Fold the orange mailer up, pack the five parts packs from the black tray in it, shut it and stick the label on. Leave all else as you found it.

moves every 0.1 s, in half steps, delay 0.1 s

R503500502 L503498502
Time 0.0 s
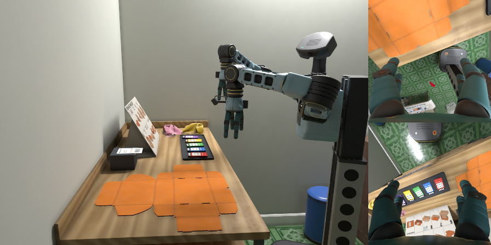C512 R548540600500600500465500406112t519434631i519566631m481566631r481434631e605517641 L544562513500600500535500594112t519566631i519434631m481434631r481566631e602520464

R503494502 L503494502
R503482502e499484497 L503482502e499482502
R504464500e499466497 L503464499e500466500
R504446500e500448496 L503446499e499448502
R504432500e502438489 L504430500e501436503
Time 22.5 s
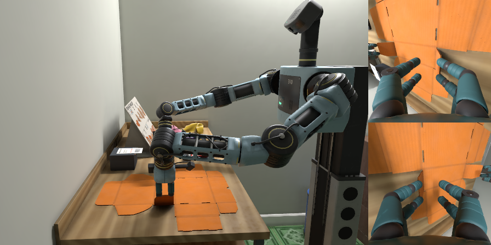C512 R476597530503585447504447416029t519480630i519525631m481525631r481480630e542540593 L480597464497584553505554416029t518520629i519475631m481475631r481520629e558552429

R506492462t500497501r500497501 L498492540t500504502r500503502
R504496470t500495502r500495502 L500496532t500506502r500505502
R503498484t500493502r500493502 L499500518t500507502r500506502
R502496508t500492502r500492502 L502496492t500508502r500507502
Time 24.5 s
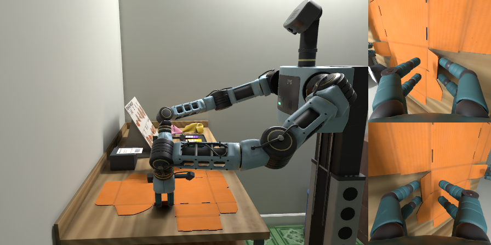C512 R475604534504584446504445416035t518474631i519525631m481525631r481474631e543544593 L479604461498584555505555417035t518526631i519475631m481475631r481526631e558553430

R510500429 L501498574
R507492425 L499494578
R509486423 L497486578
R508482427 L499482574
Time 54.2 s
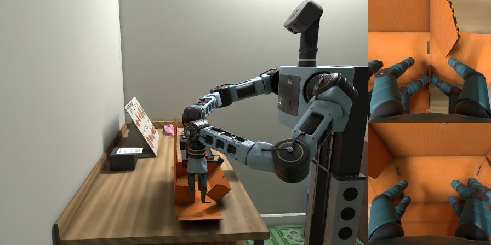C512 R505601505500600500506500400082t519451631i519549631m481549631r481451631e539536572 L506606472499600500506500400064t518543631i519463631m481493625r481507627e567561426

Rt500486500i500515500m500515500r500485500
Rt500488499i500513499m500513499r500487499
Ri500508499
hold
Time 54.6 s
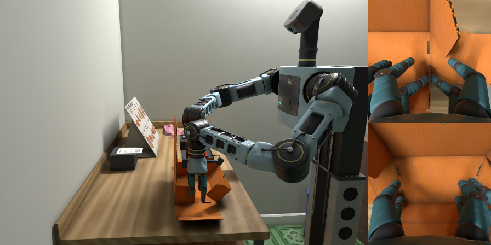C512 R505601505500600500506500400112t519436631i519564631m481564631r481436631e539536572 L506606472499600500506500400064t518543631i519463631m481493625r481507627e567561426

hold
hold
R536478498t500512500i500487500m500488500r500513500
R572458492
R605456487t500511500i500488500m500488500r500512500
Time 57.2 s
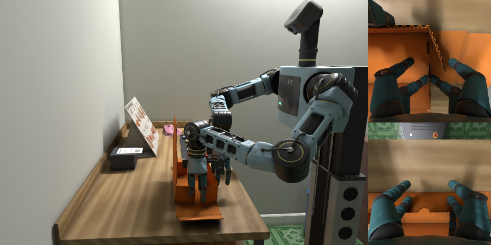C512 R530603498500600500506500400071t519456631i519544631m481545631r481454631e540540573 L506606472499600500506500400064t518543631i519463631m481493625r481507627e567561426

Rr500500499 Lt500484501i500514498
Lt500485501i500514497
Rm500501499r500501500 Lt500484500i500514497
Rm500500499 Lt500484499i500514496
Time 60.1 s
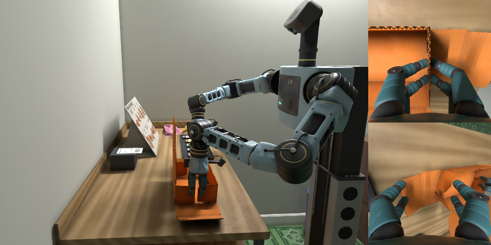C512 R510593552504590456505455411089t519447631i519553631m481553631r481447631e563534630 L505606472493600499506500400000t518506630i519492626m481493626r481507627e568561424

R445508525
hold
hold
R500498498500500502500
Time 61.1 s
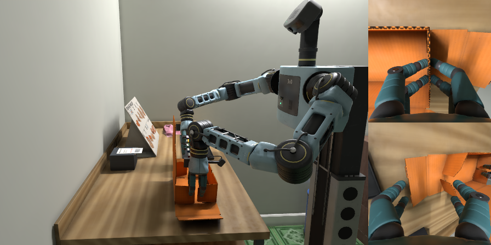C512 R500597557503586450505450414089t519447631i519553631m481553631r481447631e561537627 L505606472493600499506500400000t518506630i519492626m481493626r481507627e568561424

R504552462500500500500
R507536447508500502500
R508520439514500503500
R508510437518500503500
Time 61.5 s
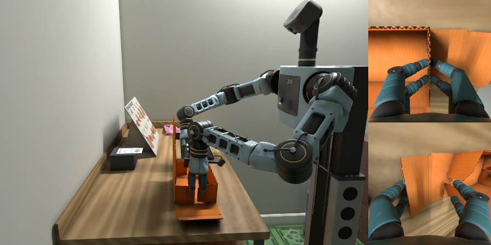C512 R500606553504586449506449414089t519447631i519553631m481553631r481447631e559541624 L505606472493600499506500400000t518506630i519492626m481493626r481507627e568561424

R507506443524500503500
R505504452528500502500e459486454
R504496460534500504500
R504484468538500504500r500501501
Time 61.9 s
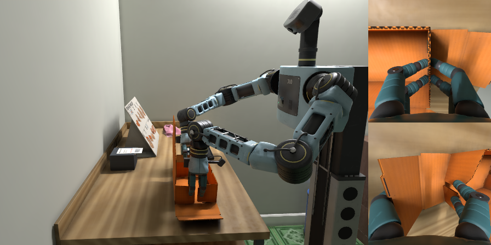C512 R500608544503591459506459409090t519447631i519552631m481553631r481446631e554541618 L505606472493600499506500400000t518506630i519492626m481493626r481507627e568561424

R504470472536500504500
R504456472528500502500t500501500
R504440468510500501500i500501500
R504428462494500500500
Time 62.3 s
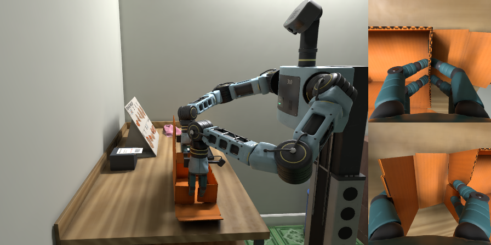C512 R501605540502597477507477403089t519447631i519552631m481553631r481446631e548537611 L505606472493600499506500400000t518506630i519492626m481493626r481507627e568561424

R505424454478500499500
R507424447470500498500
R506432439464500496500r500502500
R506442434462500496500t500502501
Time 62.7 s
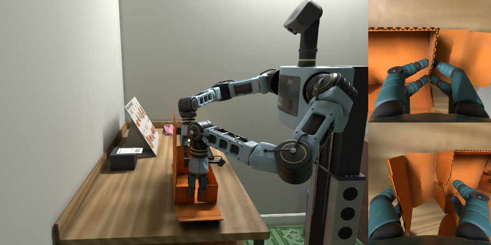C512 R501594533502596471507471405091t519446631i519553631m481553631r481445631e547534610 L505606472493600499506500400000t518506630i519492625m481493625r481507627e568561424

R508456429460500496500r500503500
R506468434462500496500r500503500e502516494
R507480451470500498500r500503500
hold
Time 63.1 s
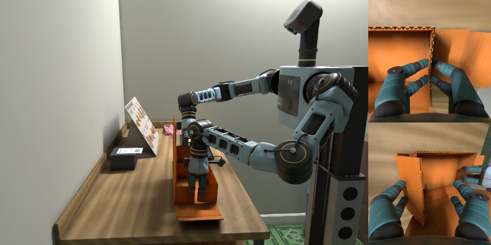C512 R502586523504588453506452412090t519447631i519553631m481553631r481447631e547536610 L505606472493600499506500400000t518506630i519492626m481493626r481507627e568561424

hold
Rt500501500
hold
hold
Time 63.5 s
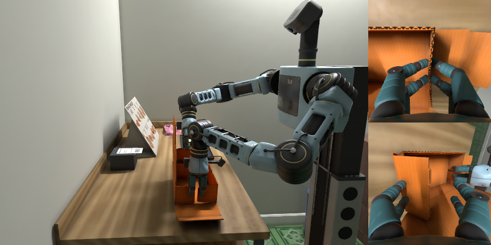C512 R502584519504584446506446416090t519447631i519553631m481553631r481448631e547537610 L505606472493600499506500400000t518506630i519492626m481493626r481507627e568561424

R499500544t500504500i500496500m500495500r500506500
R495500588
R494498627t500504500i500496500
R495498643t500498500i500496500m500495500r500505500
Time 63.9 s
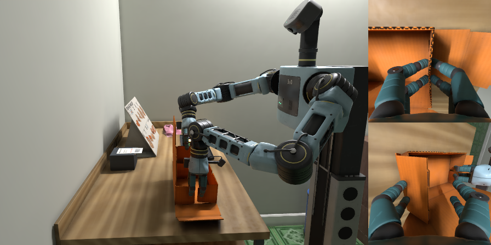C512 R502584524504584446506446416085t519450631i519551631m481550631r481451631e549537613 L505606471493600499506500400000t518506630i519492626m481493626r481507627e568561424

R505500648i500496500m500495500e561488578
R517506647i500496500e567482578
R525518643t500504500i500494500m500494500r500507500
R530536636t500517500i500478499m500478499r500523499
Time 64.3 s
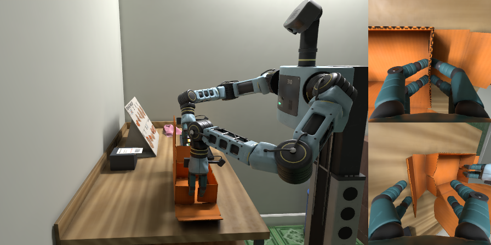C512 R502584546503584445506445417082t519448631i519547631m481545631r481455631e558535625 L505606472493600499506500400000t518506630i519492626m481493626r481507627e568561424

R529560614t500504500i500498500m500499500r500500501
R523578585t500500499i500501500m500502500r500497500
R516582537t500497500i500509500m500510500r500489500
R512572493
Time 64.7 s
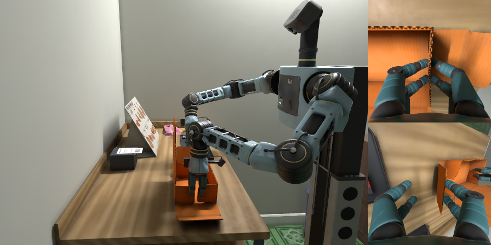C512 R506592564503583445506445417066t519456631i519539631m481538631r481462632e569535634 L505606472493600499506500400000t518506630i519492626m481493626r481507627e568561424

R509538455t500501500
R510500429
R509472415
R508462407m500501500e462496472
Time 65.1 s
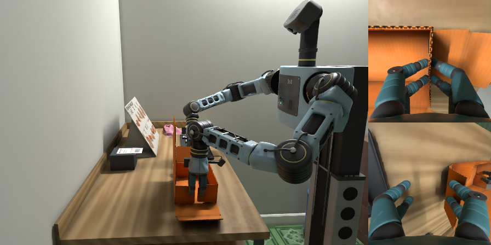C512 R507600561504584445506445417071t519456631i519543631m481543631r481457631e568538632 L505606472493600499506500400000t518506630i519492626m481493626r481507627e568561424

R510466403
R510474401
R510484399
R508492401
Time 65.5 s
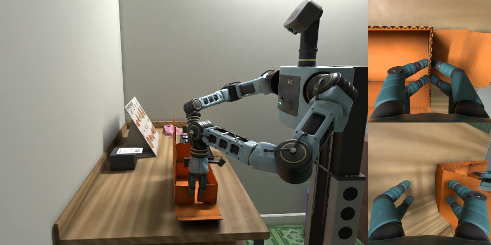C512 R508595547504584446506446416071t519456631i519543631m481543631r481457631e562538628 L505606472493600499506500400000t518506630i519492626m481493626r481507627e568561424

R507496425
Rm500502500
hold
hold
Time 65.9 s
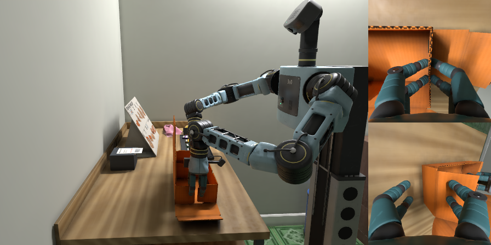C512 R509594534504584446506446416071t519456631i519543631m481543631r481457631e557540622 L505606472493600499506500400000t518506630i519492626m481493626r481507627e568561424

R504500498
hold
R504502496498500500500t500503496i500497493m500498493r500503493
R507514478490500499500t500513485i500485482m500486482r500515482
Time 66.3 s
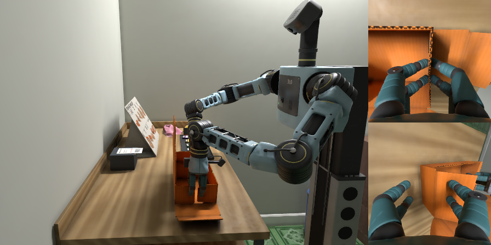C512 R509594534504584445506445416071t519456631i519543631m481543631r481457631e557540622 L505606472493600499506500400000t518506630i519492626m481493626r481507627e568561424

R509528457478500499500t500515482i500485482m500485482
R509548443470500498500t500512484i500488485m500487485r500512485
R507560443470502498500t500508490i500493490m500492490r500508490
R505560456t500508495i500492494m500492495r500508494
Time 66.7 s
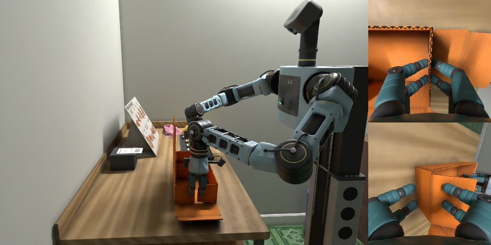C512 R510597529504579438505438421042t519471614i519529615m481529614r481471615e557544620 L505606472493600499506500400000t518506630i519492626m481493626r481507627e568561424

R504556472496502500500t500510497i500491497m500491497r500508497
R505546482512500501500t500510499i500501501m500500501r500510499e482506473
R503542490526500502500t500499499i500499499m500498499r500501499
R503534490534500504500t500497499i500497498m500497498r500500498
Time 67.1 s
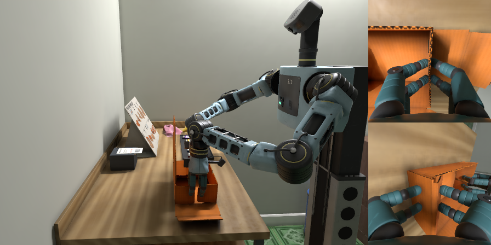C512 R510606523505574433504433426025t519481609i519522609m481522609r481480609e557549616 L505606472493600499506500400000t518506630i519492626m481493626r481507627e568561424

R502532492538500504500i500493497m500494497
R502524494540500504500t500500499i500495497r500501498
R502520496540500504500i500496498m500496498
R502518498540500504500r500503500
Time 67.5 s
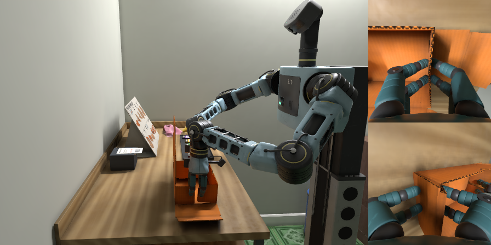C512 R511611522504585448505448415026t519478608i519520608m481520608r481479607e552547611 L505606472493600499506500400000t518506630i519492626m481493626r481507627e568561424

R500518500540500504500t500501499i500497499
R500516500540500504500t500505498i500494498m500494498r500505499
R500514502540500504500i500494498m500494498r500506499
R500512502538500504500i500494498m500494498r500506498
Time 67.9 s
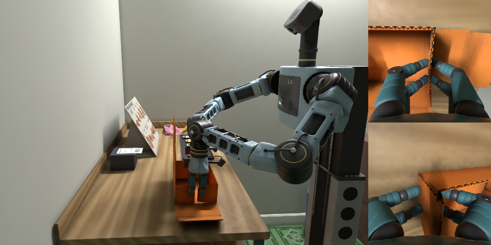C512 R510613523502594467506467406022t519480607i519518606m481518606r481482606e547544605 L505606472493600499506500400000t518506630i519492626m481493626r481507627e568561424

R500512504536500504500t500504498
R500512506534500502500i500496499m500496499r500506498
R500512508532500502500
R500512508528500502500t500503497i500497499m500496499r500506498
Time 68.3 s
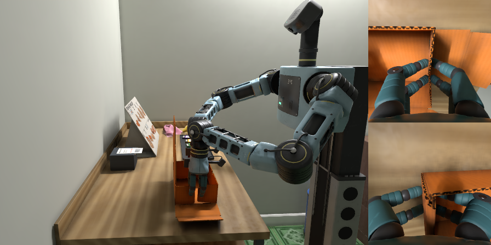C512 R510615524501599485506485401015t519483607i519514604m481514605r481484605e544542598 L505606472493600499506500400000t518506630i519492626m481493626r481507627e568561424

R501512510524500503500t500503497i500497499
Rt500503497i500497500r500506498
Rt500504497i500497500r500506498
Ri500497500m500497500r500506498
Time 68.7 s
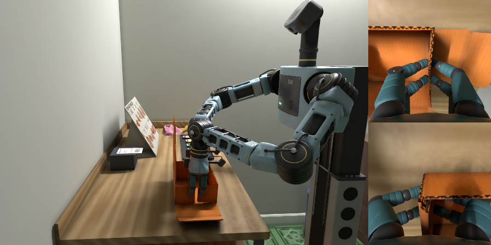C512 R510616525500600498506498400012t519484607i519512603m481512604r481486604e542541593 L505606471493600499506500400000t518506630i519492626m481493626r481507627e568561424

R500508504t500504496i500496499m500496499
Rr500506497
Rt500502497i500498500m500498500r500505498
Ri500500501m500499501r500503499
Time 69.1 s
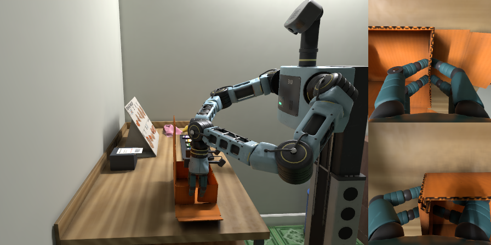C512 R510616525499600500506500400009t519486606i519511603m481511603r481487604e542541592 L505606471493600499506500400000t518506630i519492626m481493626r481507627e568561424

Rt500501498i500501502m500500502r500502500
Ri500500502r500503500
R500508504t500502497i500499501m500499501
Ri500498500m500498500
hold
R502508504
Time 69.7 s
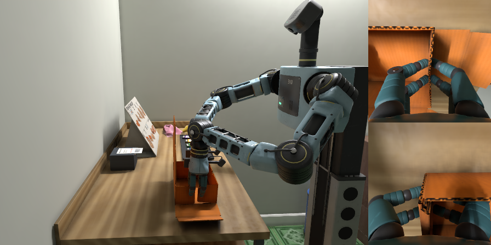C512 R510616525499600500506500400010t519485606i519512605m481512605r481487603e542541592 L505606472493600499506500400000t518506630i519492626m481493626r481507627e568561424

hold
hold
R500512504
R500516504
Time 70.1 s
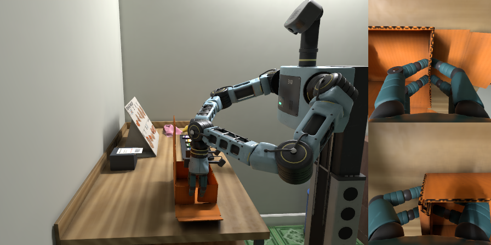C512 R510616525499600500506500400010t519485606i519512604m481511604r481487603e542541592 L505606471493600499506500400000t518506630i519492626m481493626r481507627e568561424

R500522504t500502496e500502492
R502524504
R502524504
R502526504
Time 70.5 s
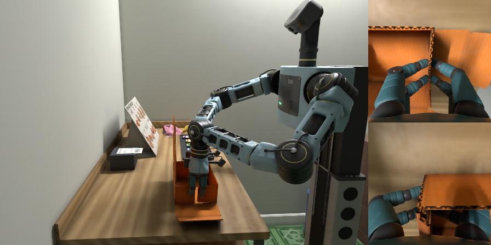C512 R510618525499600500506500400010t519485606i519511604m481511604r481487604e542541592 L506606471493600499506500400000t518506630i519492626m481493626r481507627e568561424

Rt500506497i500493497m500493497r500508498
R502526504
Rt500506497r500508498
R502524504i500495498m500495498r500508498
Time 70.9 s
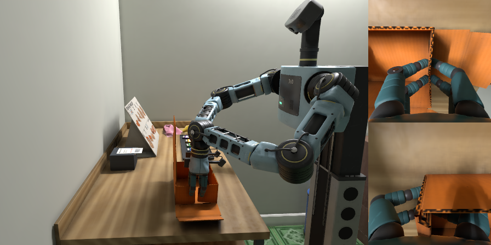C512 R510618525499600500506501400005t519487606i519508604m481508604r481488604e542541591 L506606472493600499506500400000t518506630i519492626m481493626r481507627e568561424

hold
hold
Rt500502499i500498499m500498499r500504499
Rt500500499i500500499m500500499r500500499
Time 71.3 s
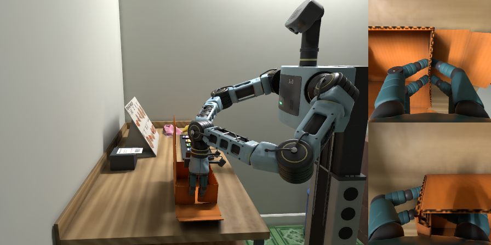C512 R510618525499600501506501400004t519487606i519508604m481508604r481488604e542541591 L506606472493600499506500400000t518506630i519492626m481493626r481507627e568561424

Rt500499500i500501500m500501500r500499500
R502524504
hold
R502526504
R502528504
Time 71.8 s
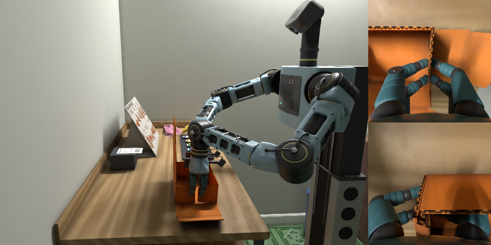C512 R510618525499600500506500400007t519486606i519509604m481509604r481486604e542541591 L506606471493600499506500400000t518506630i519492626m481493626r481507627e568561424

R502528506500500498500
R502530506
Rr500502500
hold
Rt500501499
Ri500501500m500501500
Rr500502500
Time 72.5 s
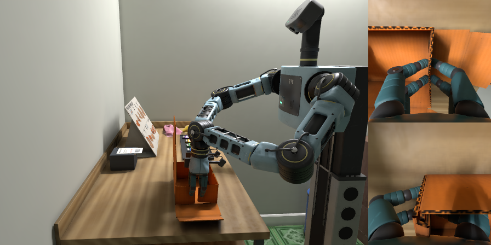C512 R510618525499600501506501400007t519486606i519509604m481509604r481486604e542541591 L506606471493600499506500400000t518506630i519492626m481493626r481507627e568561424

Rt500502499
Ri500500499m500500499r500503500
hold
R502518504t500499502i500502504m500502504r500498504 Lt500499500i500505498m500506497r500494497
R502498502t500502500i500498501m500497501r500502501 Lt500501500i500501500m500501500r500501500
R502490500t500505498i500493498m500493498r500507498 Lt500502500i500498500m500498500r500502500
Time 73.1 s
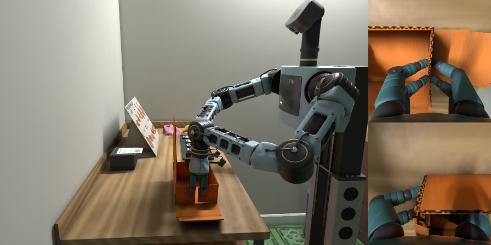C512 R510618525499600501506501400008t519486606i519510604m481510604r481486605e542541591 L506606471493600499506500400000t518507630i519492626m481493626r481507627e568561424

R502490500t500506496i500491495m500491495r500509495 Lt500503499i500496500m500496500r500504500
Rt500507496i500491495m500492495r500510494 L504476500502500498500t500510500i500490502m500491502r500507501
Ri500493496 L510434495503500490500t500512500i500488504m500488504r500511503
L508414505511500487500t500509501i500492504m500492504
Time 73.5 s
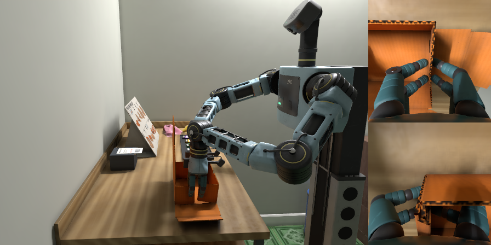C512 R510618525500600501506501400004t519487607i519507605m481508606r481487606e542541591 L505606472494600500506500400007t518511630i519488626m481490626r481512628e568561424

R502498502m500493495r500509494 L499426524523500491500t500503500i500497503m500496503r500507502
R500502502 L489454543536500496500i500499502m500498502r500501501
R500508502 L481478555544500499500t500496499i500502500m500502500r500496499
R502512500 L480492561548500501500t500494498i500506498m500506498r500491498
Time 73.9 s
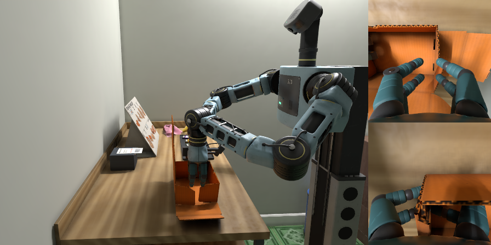C512 R510617525500600501506501400004t519488607i519508606m481508606r481488607e542541591 L505595474498600509506509401023t518520631i519481630m481482630r481521630e566558424

R502516500 L480496565550500503500t500494498i500508497m500508497r500490497
R502516502 L479500573550500503500t500503501i500498501m500497501r500502501
R502522502 L475500586552500505500
R502524502 L472504602550500503500
